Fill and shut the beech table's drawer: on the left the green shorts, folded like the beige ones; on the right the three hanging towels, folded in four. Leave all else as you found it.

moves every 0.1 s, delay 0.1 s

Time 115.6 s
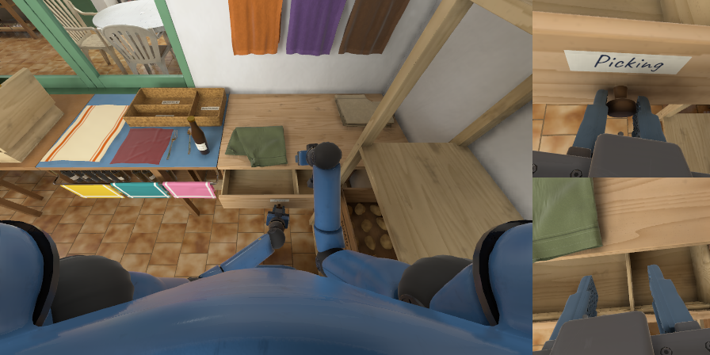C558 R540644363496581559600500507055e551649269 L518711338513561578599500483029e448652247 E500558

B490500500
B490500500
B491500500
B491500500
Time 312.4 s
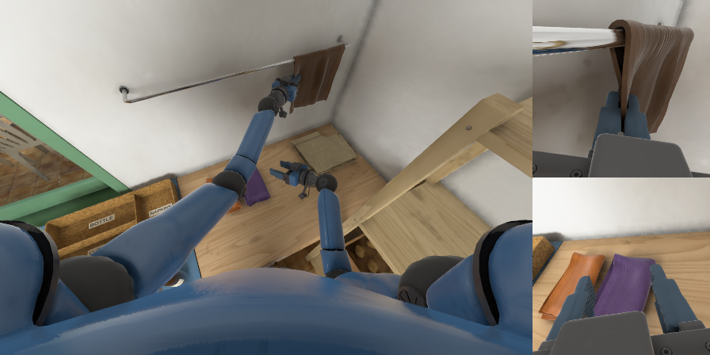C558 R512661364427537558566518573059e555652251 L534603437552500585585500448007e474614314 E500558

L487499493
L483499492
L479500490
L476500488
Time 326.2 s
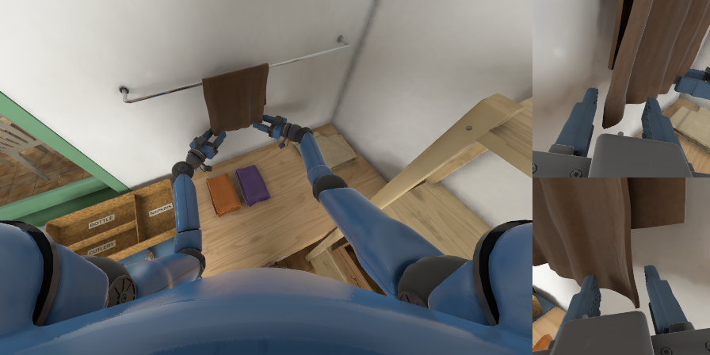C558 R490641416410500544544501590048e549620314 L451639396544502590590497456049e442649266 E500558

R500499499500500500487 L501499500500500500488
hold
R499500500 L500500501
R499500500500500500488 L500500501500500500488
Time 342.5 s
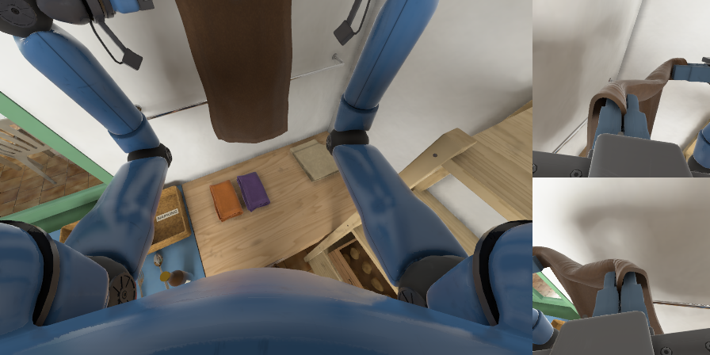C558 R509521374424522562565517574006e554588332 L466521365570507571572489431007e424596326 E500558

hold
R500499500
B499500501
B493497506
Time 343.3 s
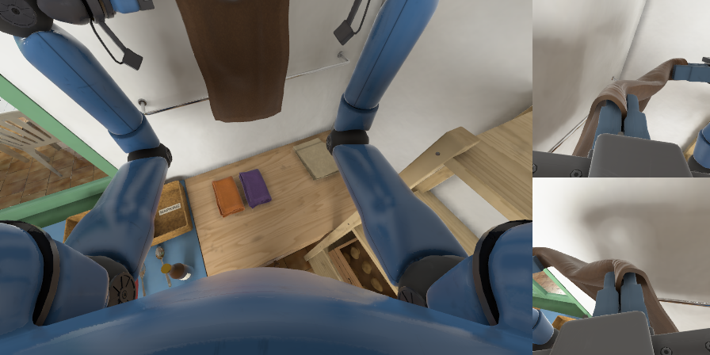C558 R509521374424522562565518574006e554587328 L466521365570508571572488431007e424596321 E500558

B449477542
B445474545
B443473548
B442473549
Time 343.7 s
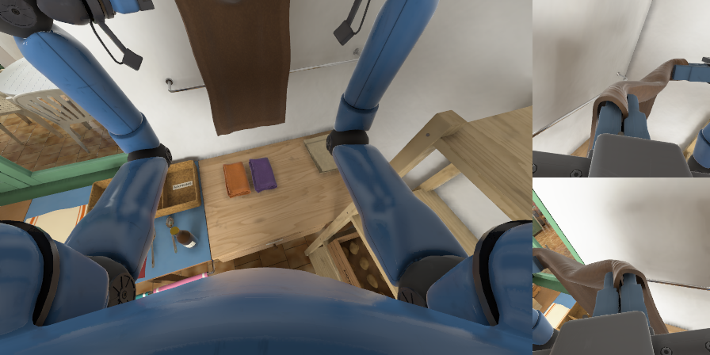C558 R510520374425522562565517574006e555588332 L466521365570507571571488431007e424596326 E500558

B443473548
R501500500500499500500 B446474546
B450477542
B456480537
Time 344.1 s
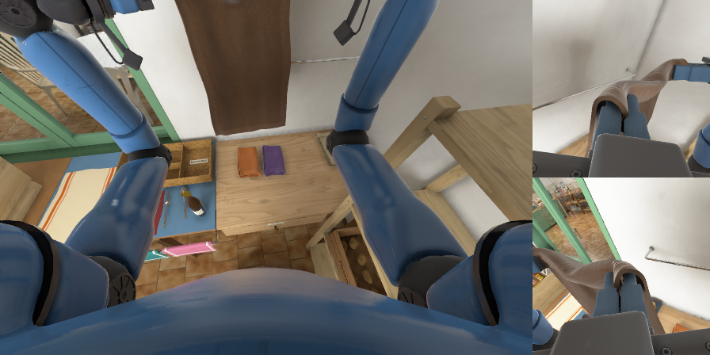C558 R509521374425522562565517574006e554588330 L466521365570507571571488431007e424596322 E500558

B464484530
B473488523
B483493514
B493497506
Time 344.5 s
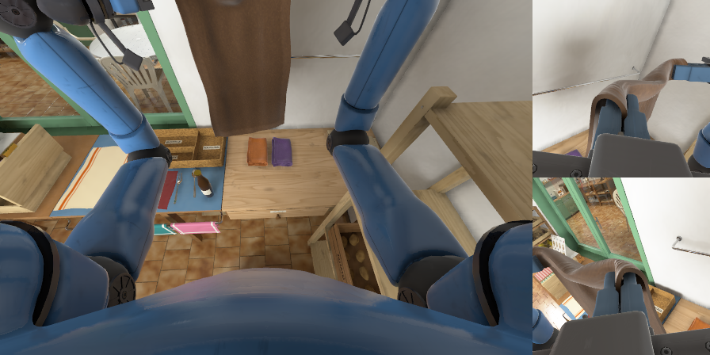C558 R510520374424521562565517574006e554588333 L466520365570507571571489431007e423596326 E500558

hold
hold
hold
hold
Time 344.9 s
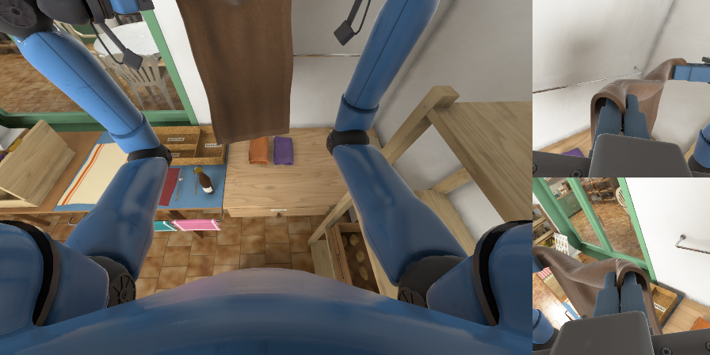C558 R510521374424522562565517574006e554588332 L466521365570507571572489431007e424596326 E500558

hold
hold
hold
hold
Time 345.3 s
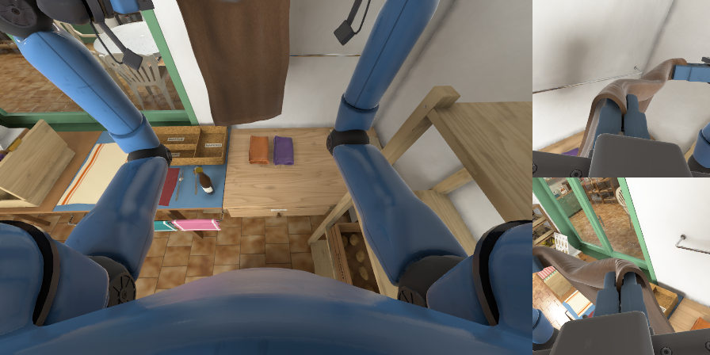C558 R510521374424522562565517574006e554588332 L466520365570507571571489431007e424596326 E500558

hold
hold
R502504498 L501504499499500500500
R505508495499500500500 L504508498498501500500
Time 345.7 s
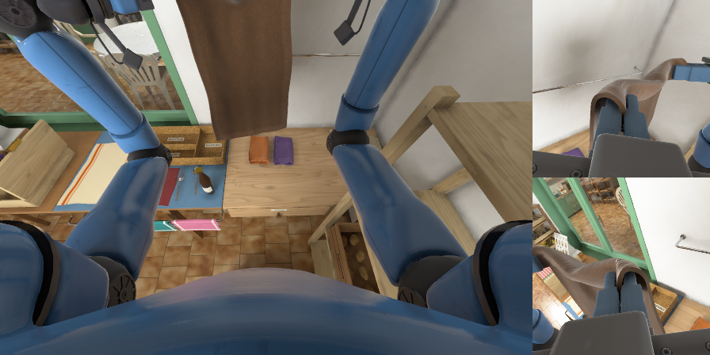C558 R510521374424522562565517574006e554588331 L466521365570507571571488431007e424596326 E500558

R508513494498500501500 L506513497497502499500
R509519494498499501500 L508518498496503499500
R510524494498499500500 L509524499495503500500
R512527493497499500500 L509527499494503500500
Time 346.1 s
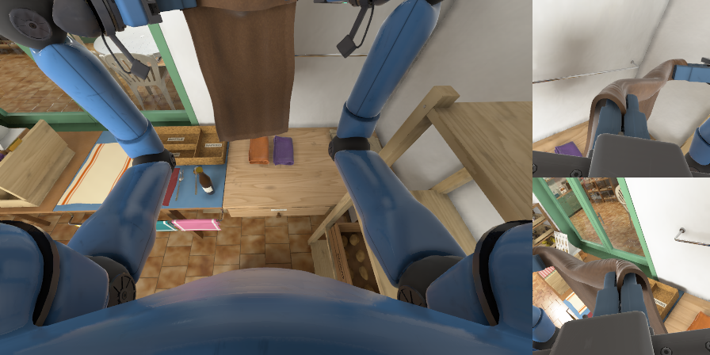C558 R512525373424522561565519573006e557593330 L467525365572509569570485430007e426601325 E500558

R512528492496499501500 L509528498494503499500
R511528492496500501500 L509528497494504499500
R510527491497500501500 L509528496493504499500
R510528491497499501500 L508528496493503499500
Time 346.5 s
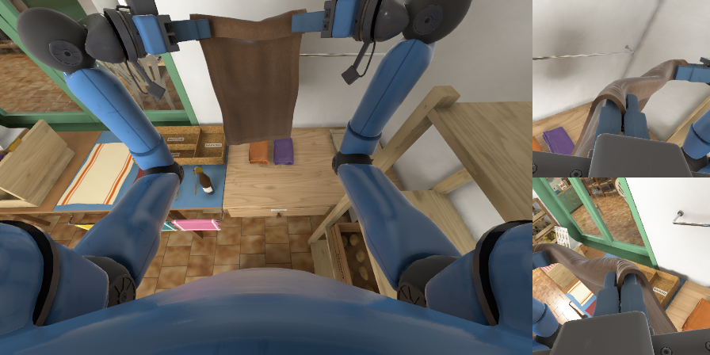C558 R517539369424525559564524573006e562604324 L472539364576515564565477428007e429610320 E500558

R509528492496499500500 L508529496493502500500
R509529492494500500500 L508529496493502500500
R509530492493501500500 L508529497493501500500
R508530492493501500500 L507529496492500500500
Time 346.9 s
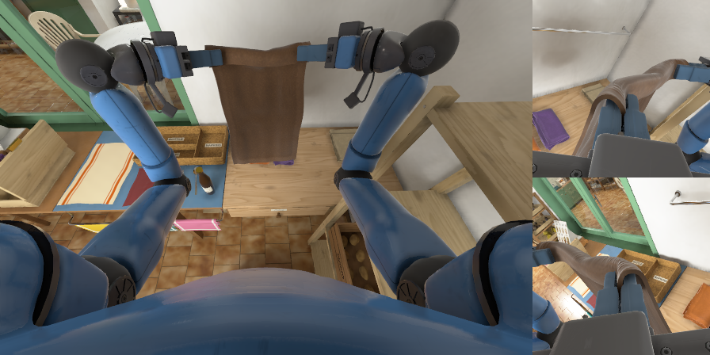C558 R522552366423528558564529571006e565614318 L476552362578521559562469428007e432618315 E500558

R508529492493501500500 L507530495492500501500
R508529491493501500500 L507530494492501501500
R507530491493500500500 L506529493492501500500
R507530491493500500500 L505530493492500500500
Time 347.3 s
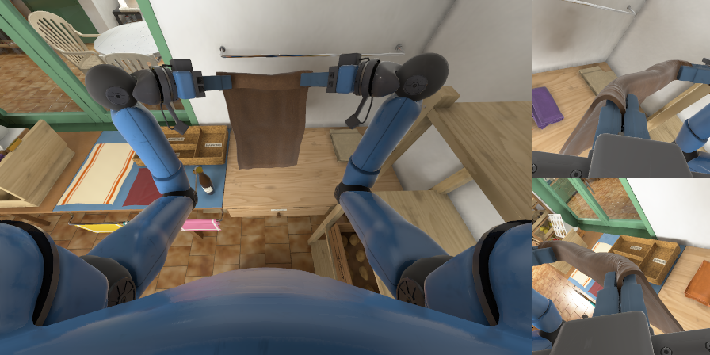C558 R525565362424534556565536567006e566623310 L479565361578529555562461432007e436626308 E500558

R506530492493501500500 L505530494492500501500
R505530492493501500500 L505530494492500501500
R504530492493501500500 L504530494492500501500
R504531493493501500500 L503531494493499501500
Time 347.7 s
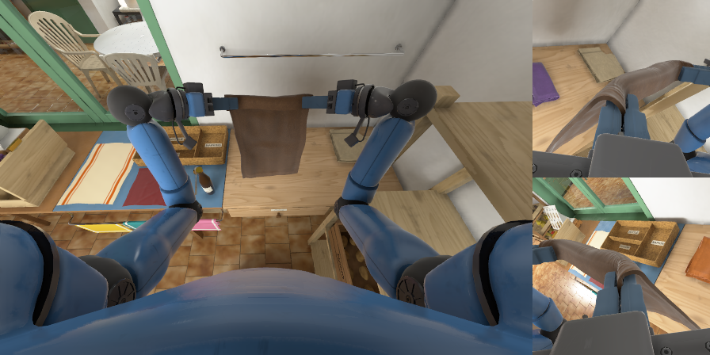C558 R528579359425539553566543562006e567631301 L481579358578536551562454437007e439633300 E500558

R503531493494501499500 L502531494494499501500
R503530493495501499500 L502530494495499501500
R503530494495501499500 L501530494495498502500
R502530494495501499500 L501530494495498502500
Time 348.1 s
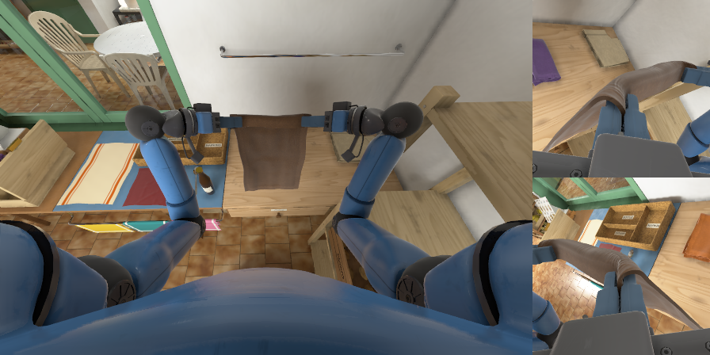C558 R529591356426544550567548557006e565638291 L482591356577541549564449442007e441640291 E500558

R501528494495501499500 L501528494495498502500
R501524495496501499500 L500524494496498501500
R501518497497501499500 L499518496497499501500
R500512498 L499512497
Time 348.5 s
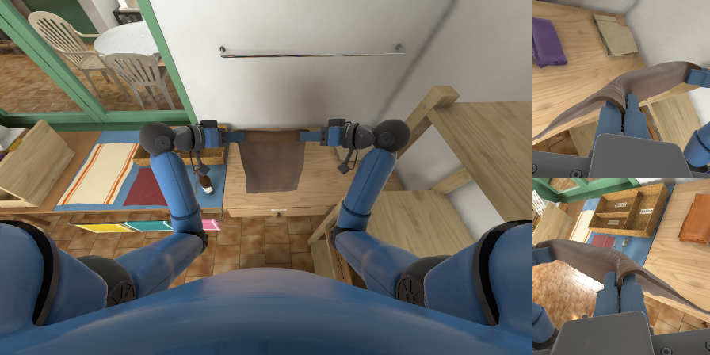C558 R530605353427549548568551552006e563643282 L483605353574547548567447448007e443645281 E500558

R500506499499500500500 L500506499
R500502499499500500500 L500502500499499500500
hold
hold
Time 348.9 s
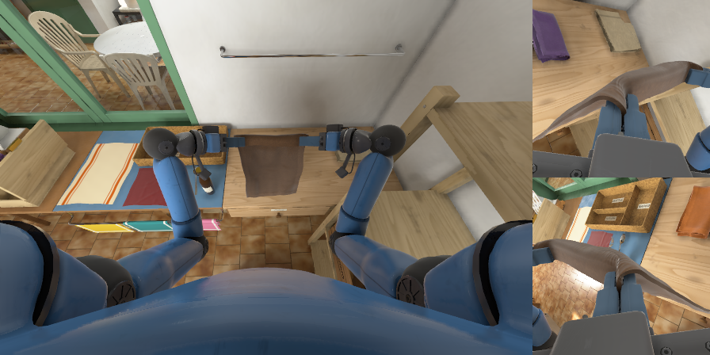C558 R530609353427550547569552551006e563645280 L483609352574548547567446449007e444646279 E500558

hold
hold
hold
hold
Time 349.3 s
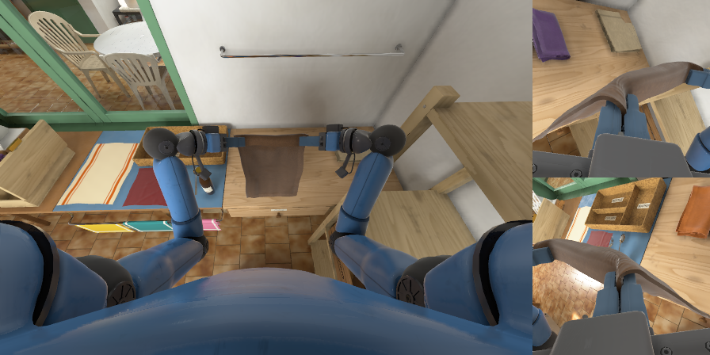C558 R530609353427550547569552551006e563644280 L483609352574548547568446450007e444646279 E500558

hold
hold
hold
hold
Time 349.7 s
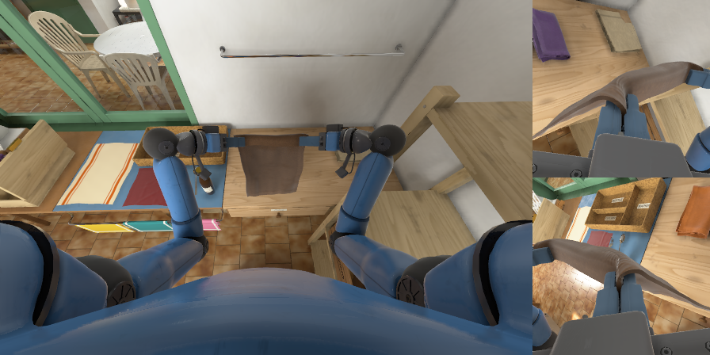C558 R530609353427550547569552551006e563644280 L483609352574548547568446450007e444646279 E500558

hold
hold
hold
hold
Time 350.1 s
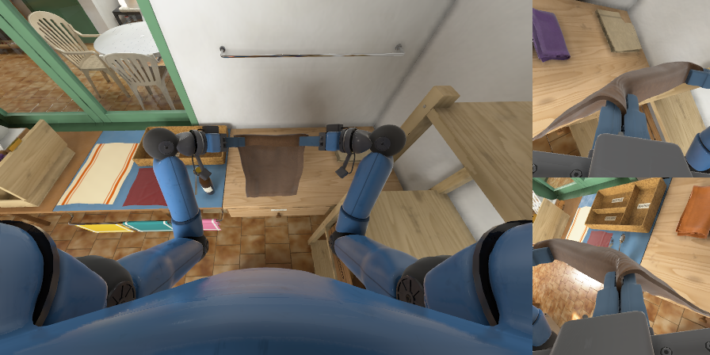C558 R530609353427550547569552551006e563644280 L483609352574548547568446450007e444646279 E500558

hold
hold
hold
hold
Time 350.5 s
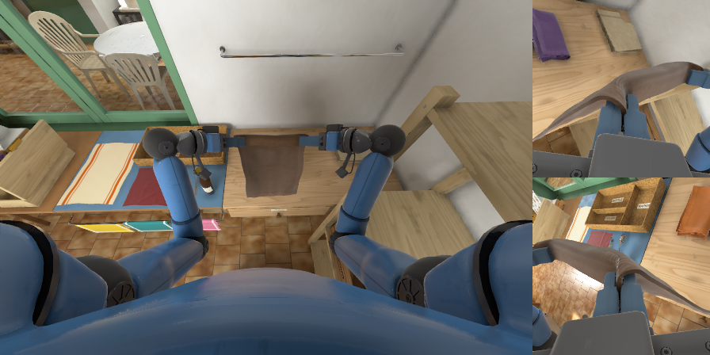C558 R530609353427550547569552551006e563644280 L483609352574548547568446450007e444646279 E500558

hold
hold
hold
hold
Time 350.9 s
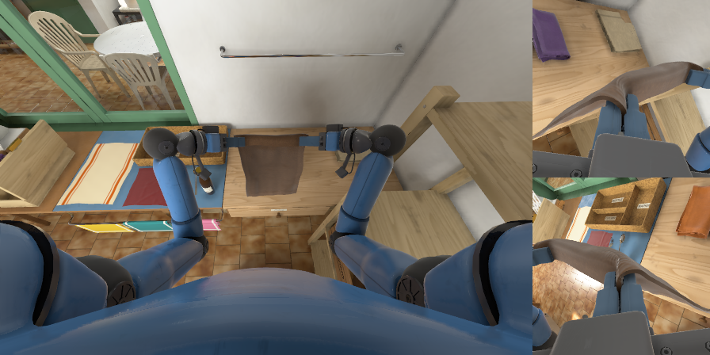C558 R530609353427550547569552551006e563644280 L483609352574548547568446450007e444646279 E500558

hold
hold
hold
R500504500499501500500 L500504499499500500500
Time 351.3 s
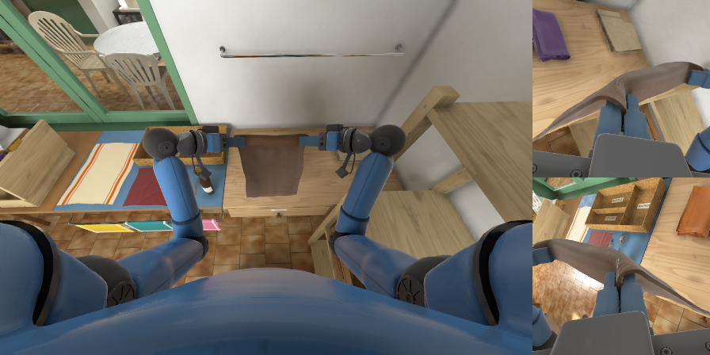C558 R530609353427550547569552551006e563644280 L483609352574548547568446450007e444646279 E500558

R500509500497501500500 L500509500498500500500
R500515501496500500500 L500515501497500501500
R500520502496500499500 L500520501496499501500
R501524503495501499500 L500524502495499500500
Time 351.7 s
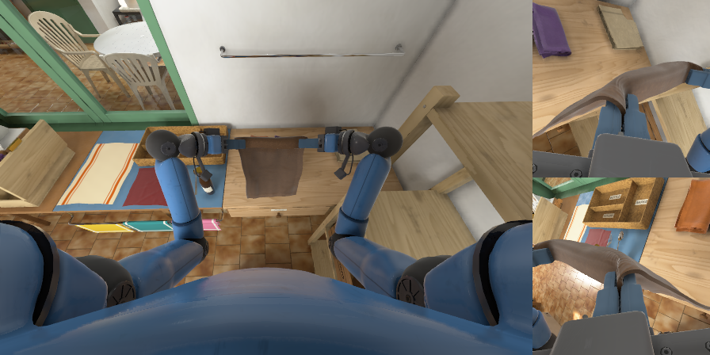C558 R530611353428551546569553549006e562645278 L483611352574549546568445451007e444646277 E500558

R501526503494501499500 L500526504494499500500
R500526505494501499500 L499527506493499501500
R500526507494501500500 L499526507494499501500
R500526510494500500500 L500525510494499501500
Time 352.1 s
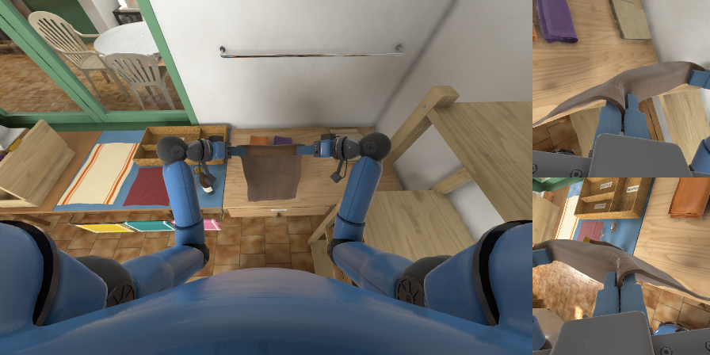C558 R530624355429556542570556544006e561647274 L483624354573554542569442457007e445648273 E500558

R500525513494500500500 L500524512494499501500
R500524515494500500500 L499524514494500501500
R501523515494500499500 L499524515494500501500
R501522515494501499500 L500522516494499501500
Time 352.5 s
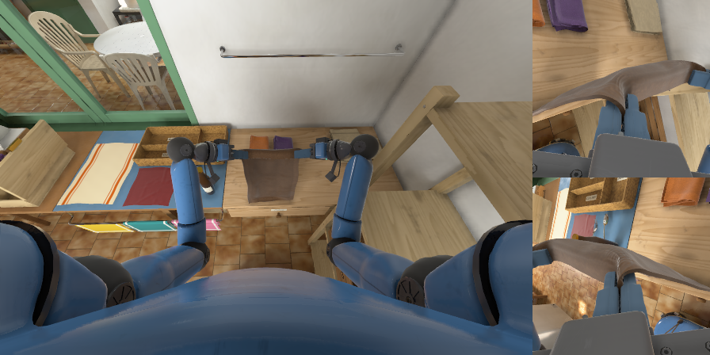C558 R530635360428560536570560539006e560647275 L483635359572559537570439463007e445648273 E500558

R500522516494501500500 L500521516494499501500
R500520517494500500500 L500521516495499501500
R500519517495500499500 L500520517495499501500
R500519518495501499500 L499519519495499501500
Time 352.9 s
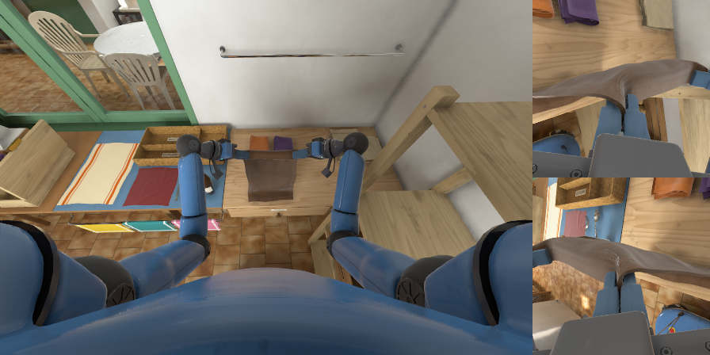C558 R530645367429563531570563533006e561645279 L483645367571563533571437469007e445646277 E500558

R500519519495501499500 L499518520495500501500
R501518520495501499500 L499518520494500501500
R501518521495501499500 L499518521495499500500
R500518521495501500500 L500518520495499500500
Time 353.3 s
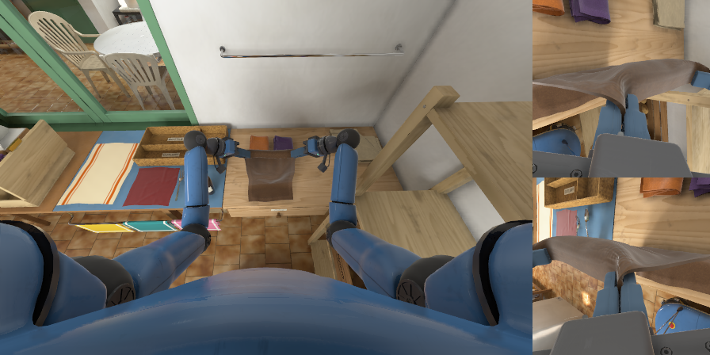C558 R530653375430566527571565528006e561642286 L483653374570566528572435473007e445643285 E500558

R500518520495500500500 L500518519495499501500
R500518519495500499500 L500518519496499501500
R500518518496501498500 L499518519496500501500
R500518518497501498500 L499519519496500501500
